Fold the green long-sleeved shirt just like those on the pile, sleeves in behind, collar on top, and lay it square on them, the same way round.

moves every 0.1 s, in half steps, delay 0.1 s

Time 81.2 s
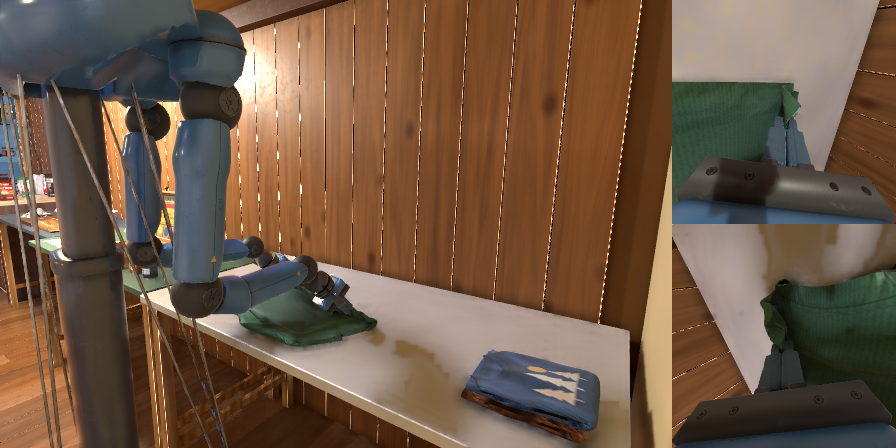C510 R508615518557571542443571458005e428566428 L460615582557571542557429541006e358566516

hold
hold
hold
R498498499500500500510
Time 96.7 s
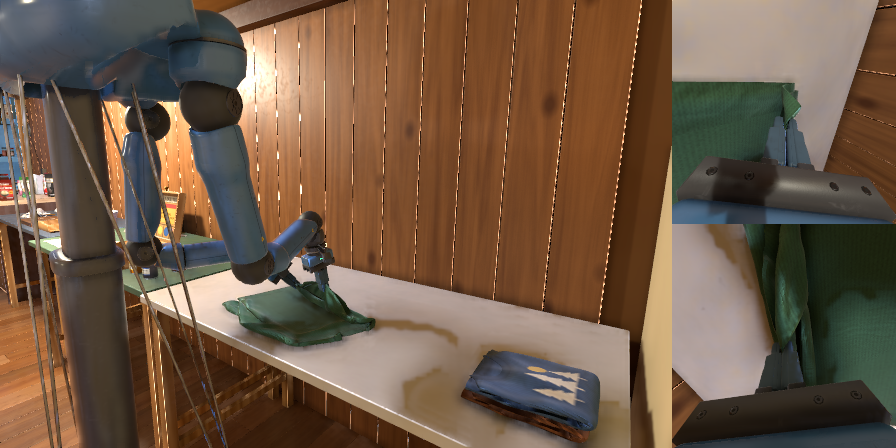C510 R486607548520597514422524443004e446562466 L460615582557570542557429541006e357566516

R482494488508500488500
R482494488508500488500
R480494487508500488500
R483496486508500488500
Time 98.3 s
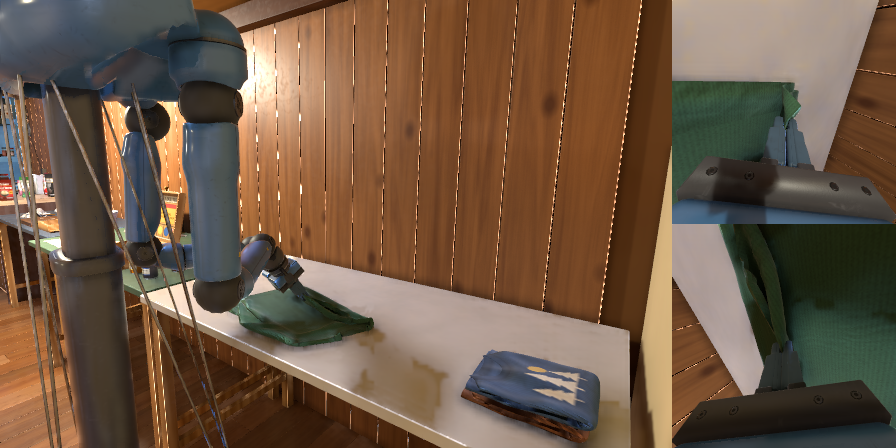C510 R471610537550579536436561454004e436567437 L460615581557570542557429541006e357566516

hold
hold
hold
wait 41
R499502497
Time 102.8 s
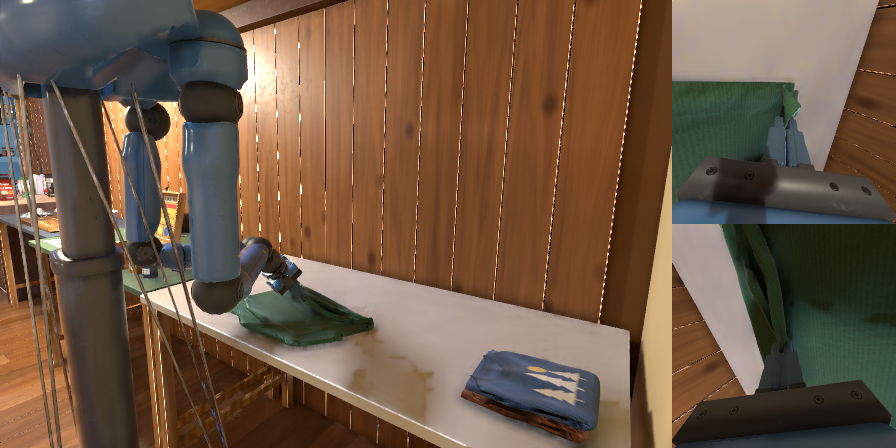C510 R471611537551577538438564454004e436567435 L460615581557570542557429541006e357566516

R499504497501502498500
R498508496
R495510497 L501500503
R495512497
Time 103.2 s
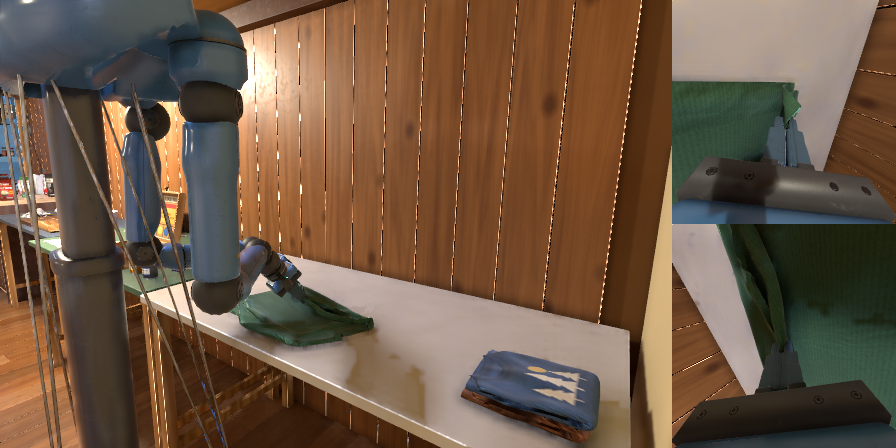C510 R470612537552576538438565455004e436567435 L460615581557570542557429541006e357566516

R496510495 L502498501
R496508495 L502498501497500501500
R498506496500500500510 L502500501497500501510
R498502499500500500505 L500500500500500500503
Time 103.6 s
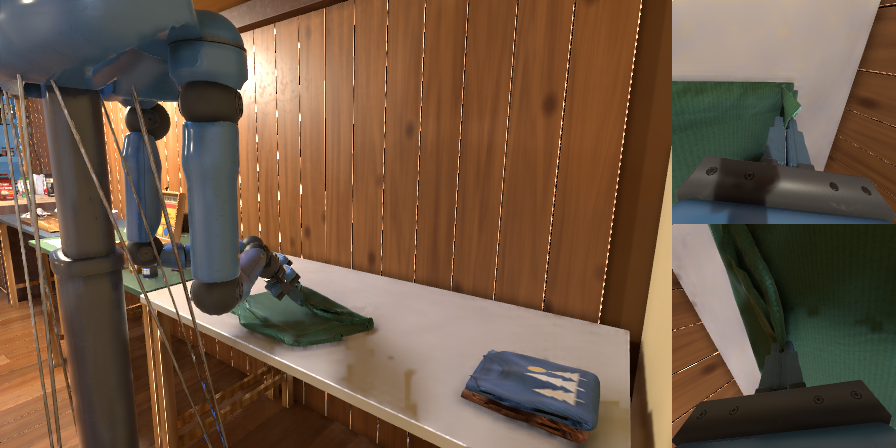C510 R469614536552576538438565455004e436566434 L460615582557571541557430542006e358566517

hold
hold
hold
R500500500
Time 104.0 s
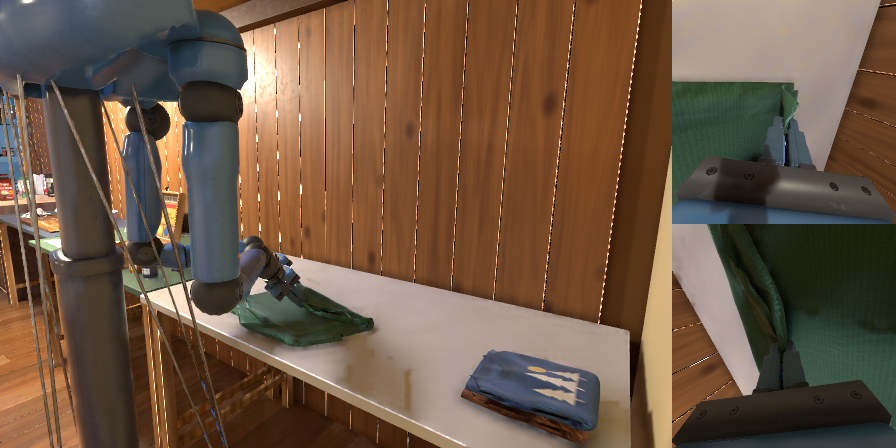C510 R469615536552576538438564455007e436566434 L460615582557571541557430542008e358566517

R500500500500500500509 L500500500500498500508
hold
hold
hold
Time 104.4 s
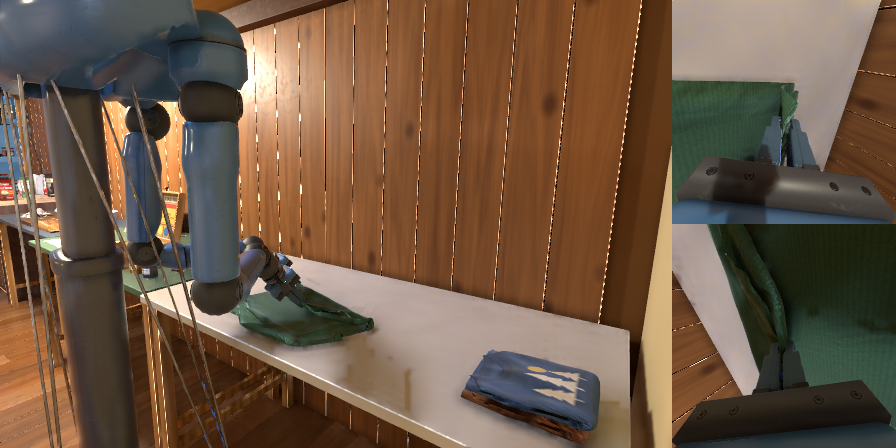C510 R469615536552576538438564455014e436566434 L460615582557571542557430542016e358566517

R500498500500500500509 L500498500500500500508
hold
R500500500
R498500499 L498500499
R497500498 L497500498
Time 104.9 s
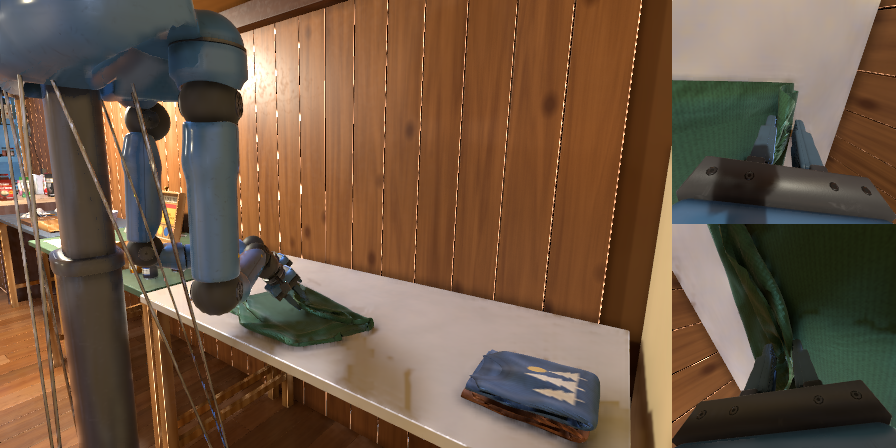C510 R469615536552576538438564455025e436566434 L460615582557571542557430542024e358566517

R493498496 L492500494499502502500
R488498492499500502500 L487498491498502503500
R485496490 L483496486497500505500
R483492489499500502500 L480498484497498505500
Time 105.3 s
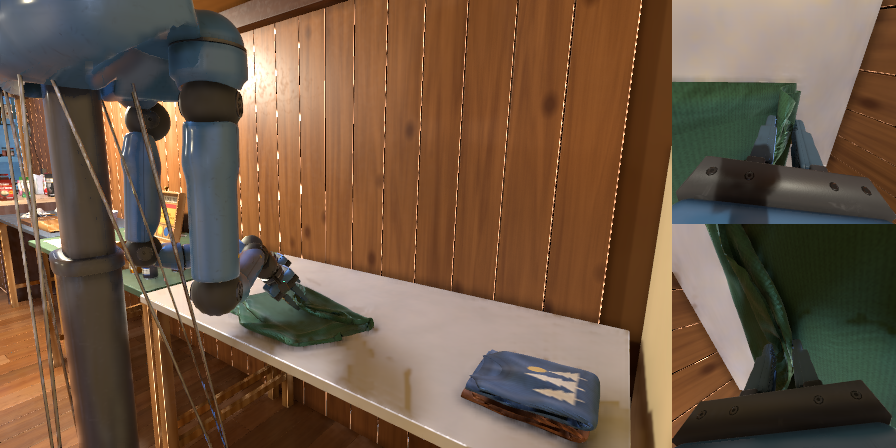C510 R468614535552577537438564455025e436566433 L458615581556572541558431542024e357566516

R483492486499500502500 L478496483497500505500
R481492485498500503500 L478494483497500505500
R481490485 L477492484497500505500
R483488486498500503503 L478492486497500505504
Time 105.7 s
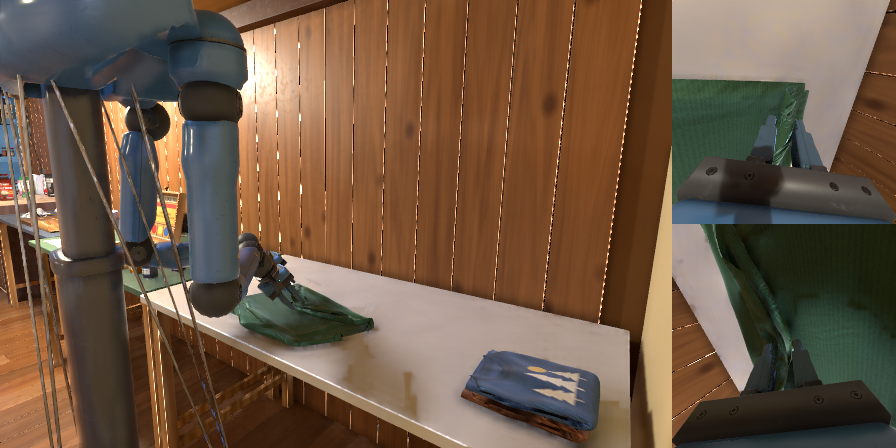C510 R464613532551578537437562454025e437566430 L454614577553575539561434544024e353566514

R490486483496500507500 L479486488493500507500
R495484479491500511506 L478480490489500512507
R500480476488500514500 L478474493490500515500
R505476472489500517504 L479470496490500515503
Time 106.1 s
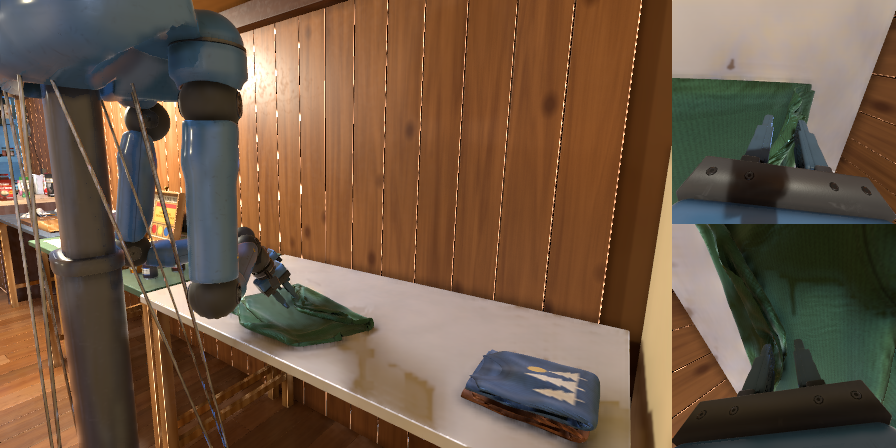C510 R461610528547582534434557452031e437566429 L449611574548580535565440548031e351565513

R506478466490500515500 L477472494490500515500
R508480462488500514500 L474474495489500517503
R513486456488502514500 L470482494489500517500
R516490448488502514505 L464488493488500514500
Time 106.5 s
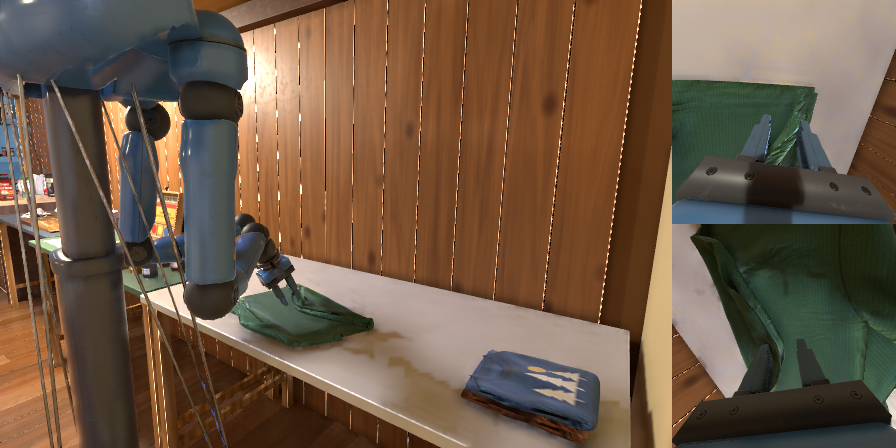C510 R462605522538588527428547448035e435566427 L444606573540587529570450551037e354566514

R521492437490500515500 L457492493488500514500
R525492427491500513500 L450492493489500517505
R529492418489500512500 L447492493489500517500
R531492417489500512505 L444494494489500517500
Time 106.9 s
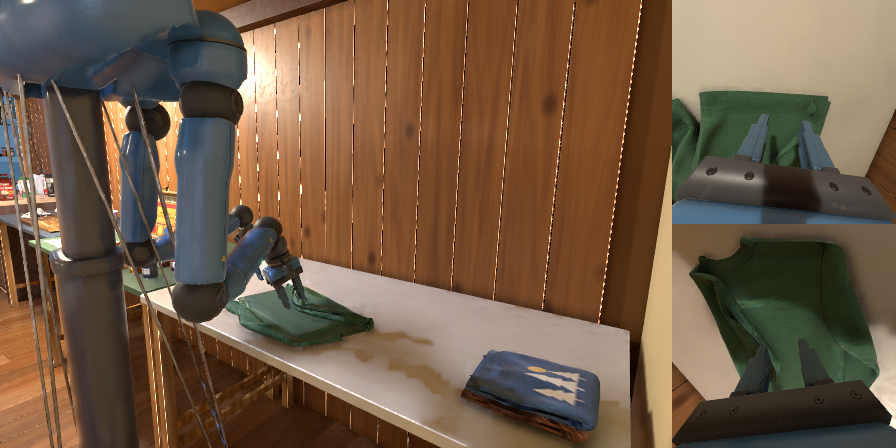C510 R467603507526595519423533445040e431564420 L434603571528594520576465555042e355566513

R532494420488500514500 L446494495490500515500
R530496424488500514500 L449494497490500515505
R528496430489500512500 L455496496489500517500
R525496442489500512505 L462496496489500517500
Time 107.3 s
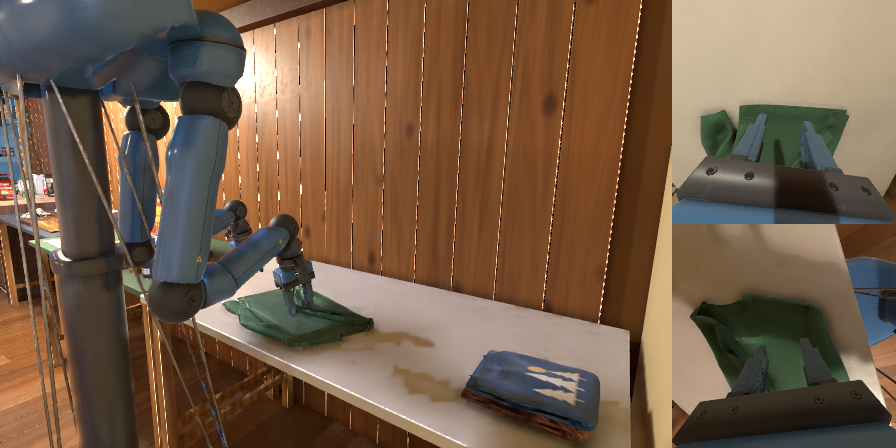C510 R474601489516598512421519442045e422563418 L422601570517598512579479557047e355565511

R517498456488502514500 L471498497489500517500
R509498472489502512500 L479498498490498515500
R504498486493500507500 L491500499493500510500
L498500499498500503503
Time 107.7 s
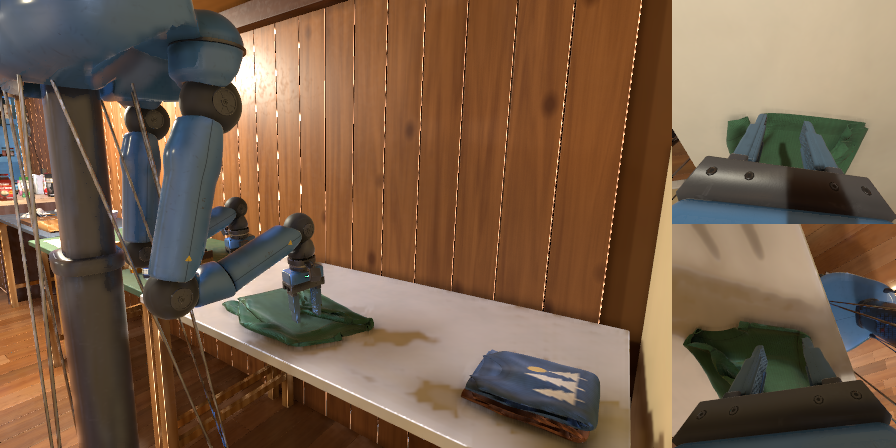C510 R477601479506600504419507442050e419563423 L415601569505600504580493559047e358566513

hold
R500500500
hold
hold
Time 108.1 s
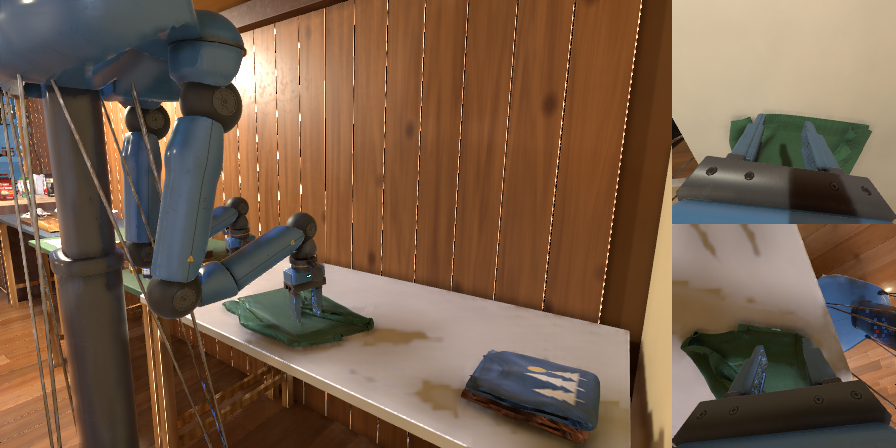C510 R478601478505600503419505442050e419564423 L415601569504600503581495559050e358566514

hold
R500496500 L500496500
R500486500e500486500 L500486500e500486500
R500472500e500470500 L500472500e500470500
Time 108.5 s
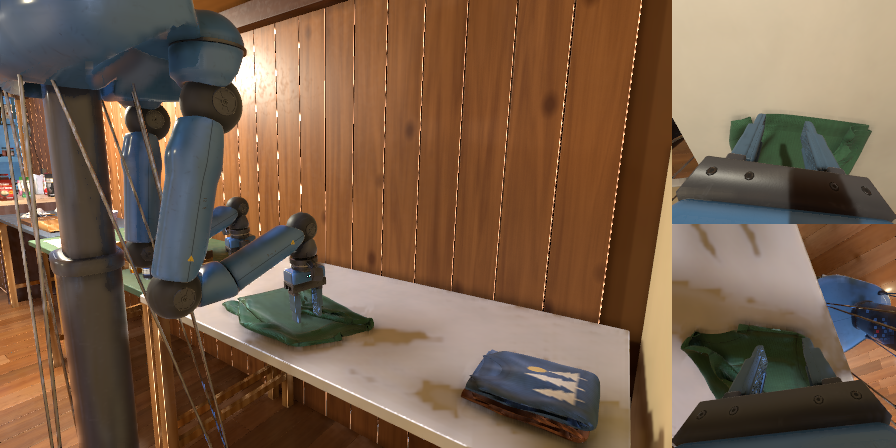C510 R478601479505600503419505442050e419564423 L415600569504600503581495559050e358566514

R500460500e500460500 L500460500e500460500
R498450499e502460501 L498450499e502460501
R500450500e503460502 L500450500e503460502
R500454500e503460502 L500454500e502460501
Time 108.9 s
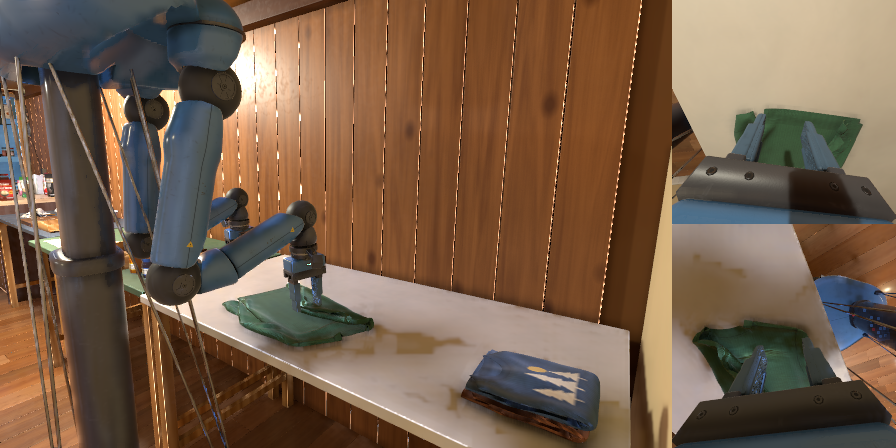C510 R478592478505600503419505442050e420556424 L415592569504600503581495559050e358558514

R500458500e502460501 L500458500e500460500
R500462500e500460500 L500462500e500460500
R500462500e500460500 L500460500e500460500
R500460500e500460500 L500460500e500460500
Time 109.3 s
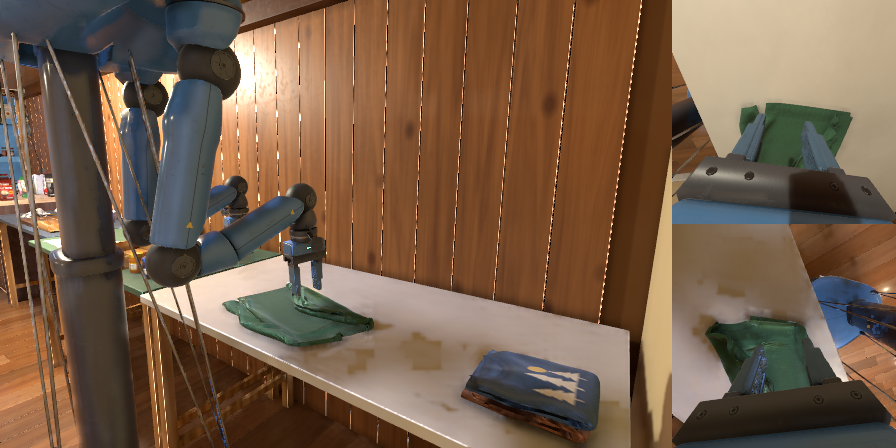C510 R478582479505600503419506442050e420547424 L415582569504600503581495559050e359550514

R500462500e500460500 L500464500e500460500
R500462500e500460500 L500462500e500460500
R498468499e498460499 L500466500e498460499
R498478499e497464498 L500478500e498466496
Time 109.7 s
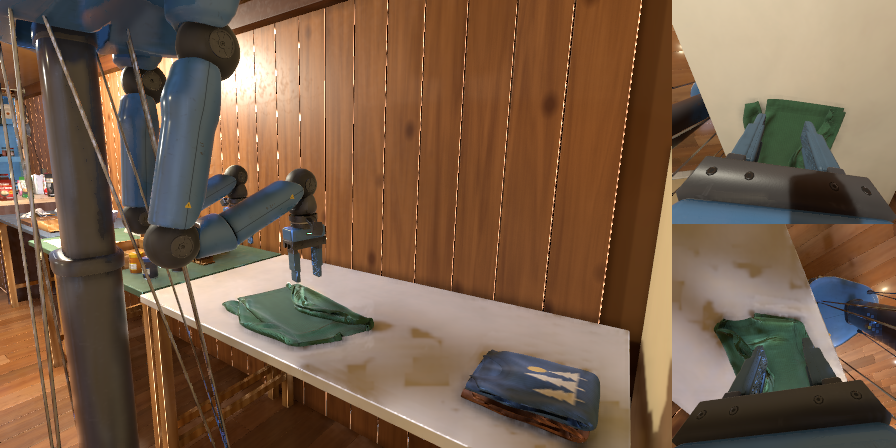C510 R478573479505600503419505442050e420538424 L415573569504600503581495559050e359541514

hold
hold
hold
R502498501
